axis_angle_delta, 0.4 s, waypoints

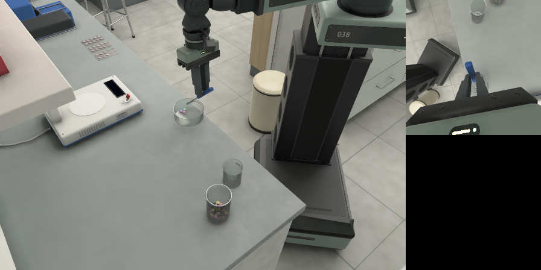R 341 -463 164, 8 8 -99, 72 -70 0, 15. Camera 1092 -348 767, -68 -11 -72, -14 99 -1

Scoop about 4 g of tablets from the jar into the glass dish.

position: 0.0 0.0 1.3; gripper: 0.0
